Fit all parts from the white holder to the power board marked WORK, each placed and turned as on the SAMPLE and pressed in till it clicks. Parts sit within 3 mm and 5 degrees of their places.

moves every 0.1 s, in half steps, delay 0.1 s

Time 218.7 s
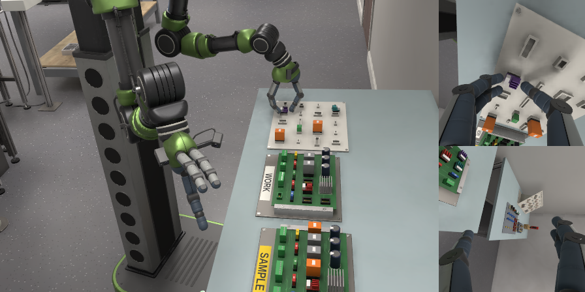C533 R487632408537541416516409462126t500425646i512574647m488574647e443646511 L542689593494597477599509511029t500524646i512478647m488478646e452643644

Lt500494500i500505500m500504500
Lt500495500i500505500m500504500
Lt500499499i500500499m500504500
Lt500500499i500500499m500504500
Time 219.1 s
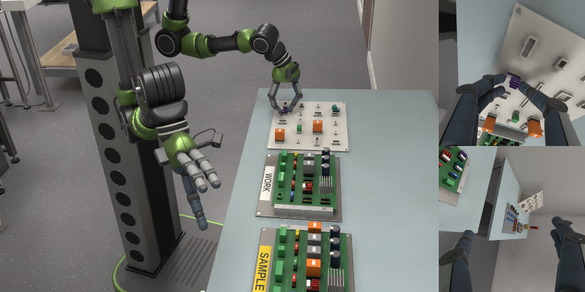C533 R487632408537541416516409462126t500425646i512574647m488574647e443646511 L542689593494597477599509511018t500518646i512482647m488483646e452643644

Lt500495499i500504499m500501500
Lt500492498i500507499m500502499
Lt500489497i500509498m500504498
Lt500491497i500510497
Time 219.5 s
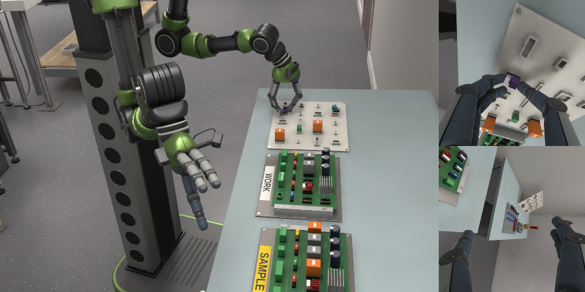C533 R487632408537541416516409462126t500425646i512574647m488574647e443646511 L542689593494597477599509511016t500516646i512481647m488486646e452643644

L498496502i500511497
L498492502
L498482502
L498470502i500511496
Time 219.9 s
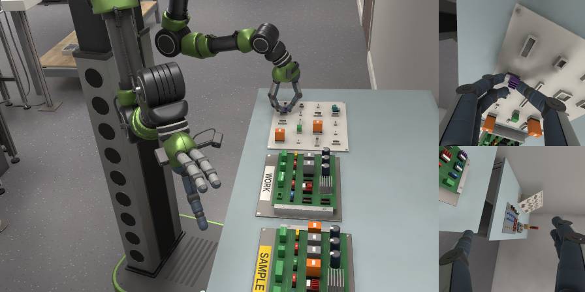C533 R487632408537541416516409462126t500425646i512574647m488574647e443646511 L542689593494597477599509511013t500515645i512481647m488489645e452643644

L499464484
L503462450
L510468414
L513472384
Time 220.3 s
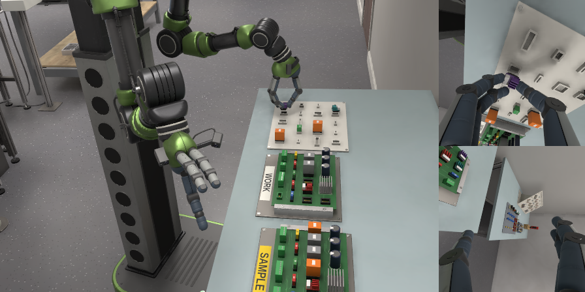C533 R487632408537541416516409462126t500425646i512574647m488574647e443646511 L542684590494597477599509511013t500515645i512481647m488489645e455644644

L514478370
L513482362
L513482362
L513482362
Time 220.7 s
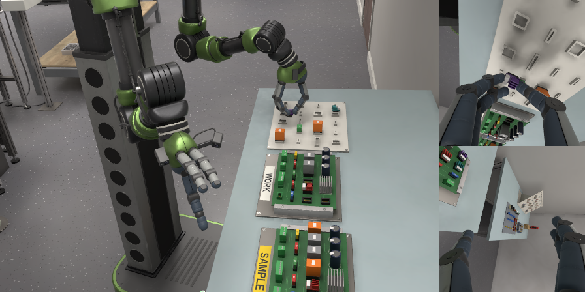C533 R487632408537541416516409462126t500425646i512574647m488574647e443646511 L544680569494597477599509511013t500515645i512481647m488489645e471647638

L513482364
L515482364
L515482362
L515482362
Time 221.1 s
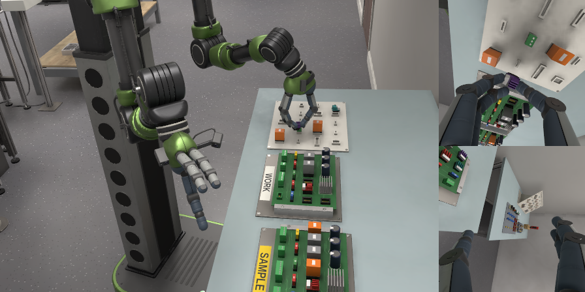C533 R487632408537541416516409462126t500425646i512574647m488574647e443646511 L547677545494597477599509511013t500515645i512481647m488489645e484647622

L513482364
L513482364
L513480364498498502500
L515480364
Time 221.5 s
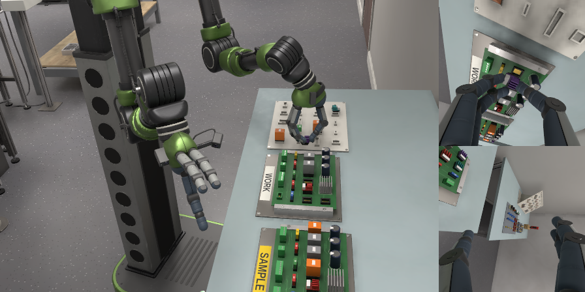C533 R487632408537541416516409462126t500425646i512574647m488574647e443646511 L549674518493597477599509511013t500515645i512481647m488489645e496641599

L515480364
L515482364
L515488366
L515502366
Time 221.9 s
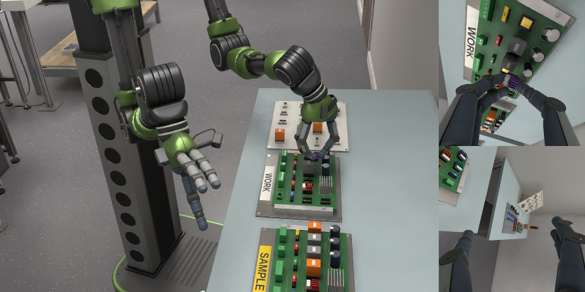C533 R487632408537541416516409462126t500425646i512574647m488574647e443646511 L552671493493597477599510512013t500515645i512481647m488489645e503629579

L511524386
L507550420
L503558460
L501546486
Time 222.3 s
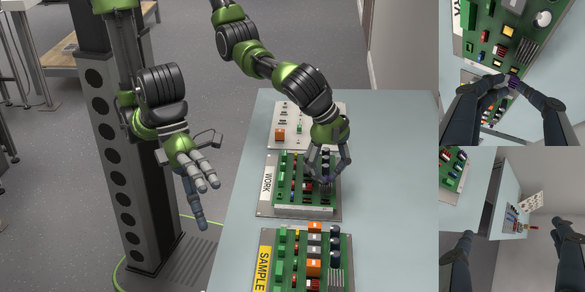C533 R487632408537541416516409462126t500425646i512574647m488574647e443646511 L553677474493597477599510512013t500515645i512481647m488489644e507615564

L500524500
hold
L499502504t500494498i500512496
hold
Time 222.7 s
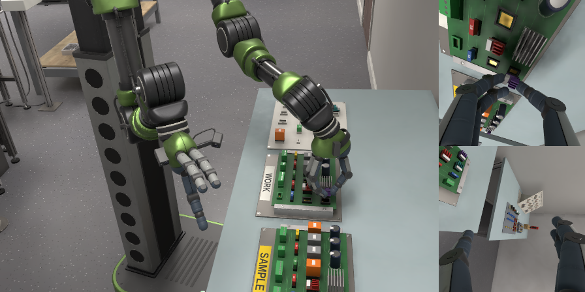C533 R487632408537541416516409462126t500425646i512574647m488574647e443646511 L554681473493597477599510512013t500515645i512481647m488489644e507615564

hold
hold
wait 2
L499496506
hold
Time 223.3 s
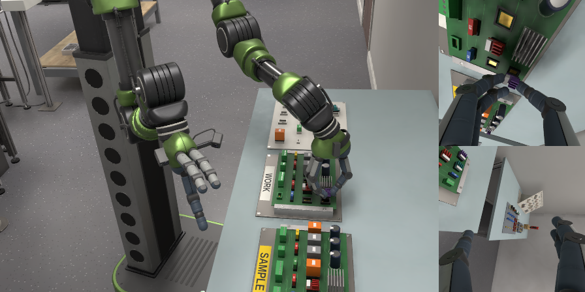C533 R487632408537541416516409462126t500425646i512574647m488574647e443646511 L554681473493597477599510512013t500515645i512481647m488489644e507615564

hold
hold
L501502504502498502500t500492497i500514495m500502500
L504506503503496507500t500490496i500516494m500503499
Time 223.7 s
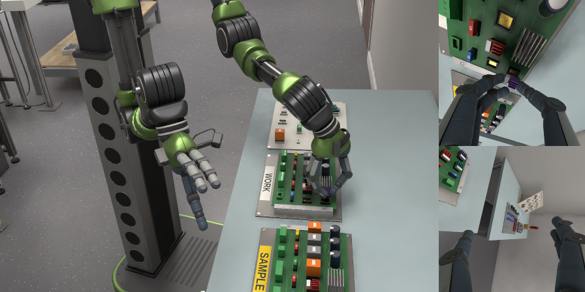C533 R487632408537541416516409462126t500425646i512574647m488574647e443646511 L554681474493597477599510512013t500515645i512481647m488489644e507615564

L504510503t500489496m500503499
L502510502m500503499
L497512504
L497510504
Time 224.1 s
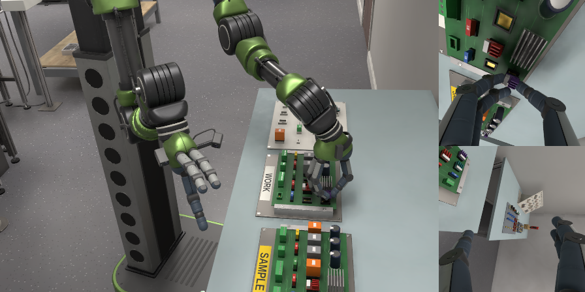C533 R487632408537541416516409462126t500425646i512574647m488574647e443646511 L554683474490597478598513514011t500514645i512481647m488492644e508612562

L497512506t500491497i500514495m500499500
L497518506
L497524508
L497530508
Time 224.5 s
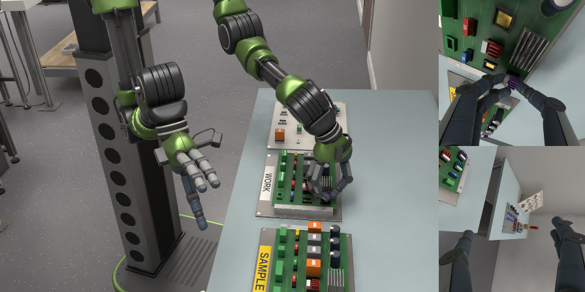C533 R486632408537541416516409462126t500425646i512574647m488574647e443646511 L554685474491597477598513514011t500514645i512481647m488492644e508612562

L496530509
Lt500490497i500518494m500502500
Lt500487494i500516496m500502499
Lt500486494i500517496m500503499
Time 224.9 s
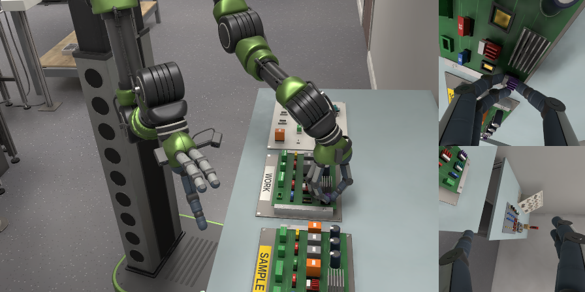C533 R486632408537541416516409462126t500425646i512574647m488574647e443646511 L554686474491597477598513514010t500513645i512480646m488493644e509611561

hold
L494518509t500487494i500518495m500502499
L495506507
L495494505
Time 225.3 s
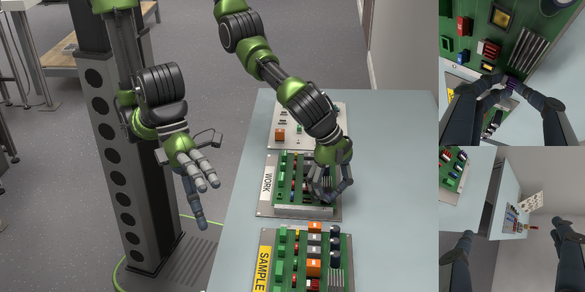C533 R487632408537541416516409462126t500425646i512574647m488574647e443646511 L555686474491597477598513514008t500511643i512479647m488495643e509611561

L495492503
L495492503t500487494i500519494
hold
Lt500487495
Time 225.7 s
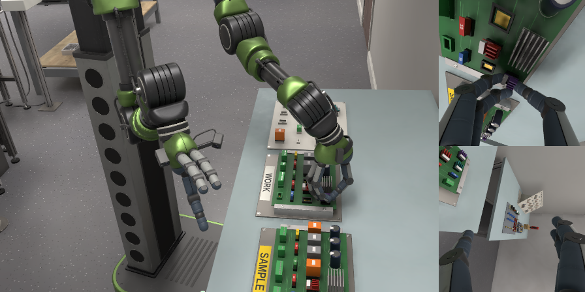C533 R487632408537541416516409462126t500425646i512574647m488574647e443646511 L555685474490597478598513514008t500511643i512479647m488495642e509612562

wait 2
Lt500487494i500517494m500499500
Lt500488495i500516495m500499501
L499500504t500489495
L500504502t500492497i500512497
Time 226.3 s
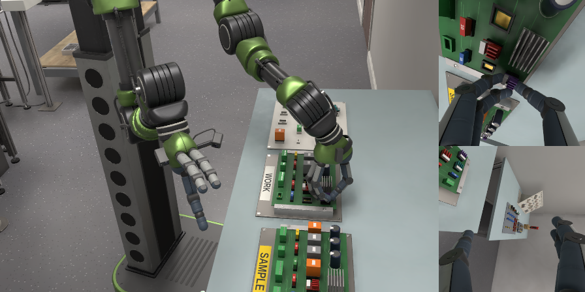C533 R487632408537541416516409462126t500425646i512574647m488574647e443646511 L555685474491597478598513514008t500512644i512479648m488494643e508612562

Lt500497499i500504499
L500502502t500501500i500499500m500500499
Lt500502500i500498500m500498499
Lt500503500i500497500m500497500
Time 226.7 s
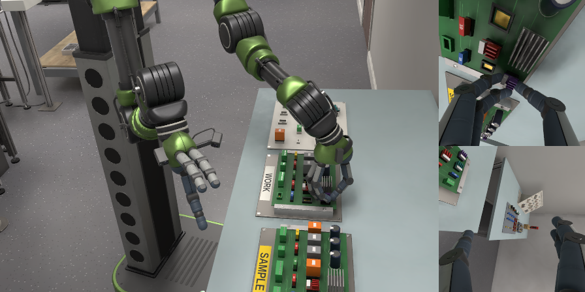C533 R486632408537541416516409462126t500425646i512574647m488574647e443646511 L555686473491597478598513514010t500513644i512477648m488494643e509611561

Lt500504500i500497499m500496500
Lt500504500
Lm500498500
Lt500503501i500502500m500494502
L497496506t500503501i500505500m500492503
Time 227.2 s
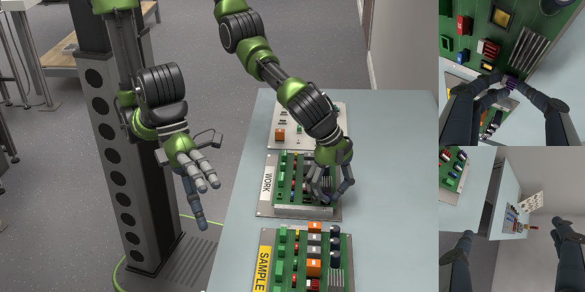C533 R487632408537541416516409462126t500425646i512574647m488574647e443646511 L555686473491597478598513514018t500517644i512474647m488490642e509611561

L495496505t500503501m500492503
L495490503
L497482504i500503499
L500468502
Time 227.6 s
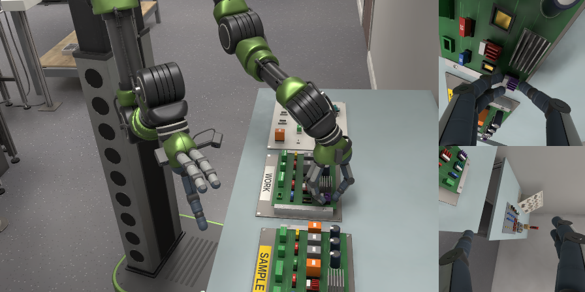C533 R487632408537541416516409462126t500425646i512574647m488574647e443646511 L554686474491597478598513514024t500520645i512478647m488482646e508612562

L499460504
L499466504
Lt500501500m500499500
L497494504
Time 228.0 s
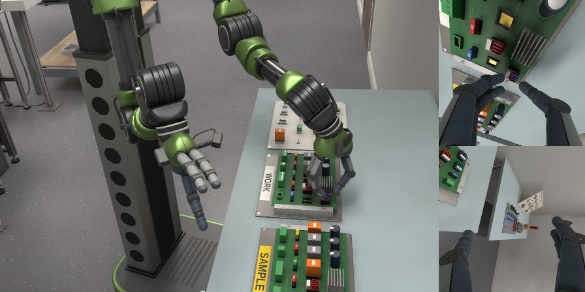C533 R487632408537541416516409462126t500425646i512574647m488574647e443646511 L554680474491597478598513514023t500521645i512479646m488481646e508613563

Lm500499501
Lm500499501
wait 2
R499494504 L499494504
R499484504e500486498 L499484504e503480496
R500468502e500470498 L500468502e503464496
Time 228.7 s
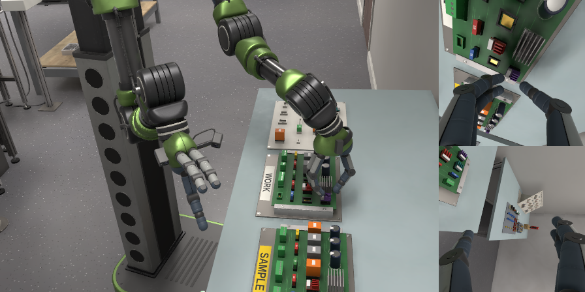C533 R487632408537541416516409462126t500425646i512574647m488574647e443646511 L554679474491597478598513514025t500521645i512479646m488480647e508613563

R498450502e501454496 L500450502e503448496
R497438504e503448492 L497438504e503444496
R497432504e504444491 L497434504e500444498
R499438504e503446492 L497438504e502444498
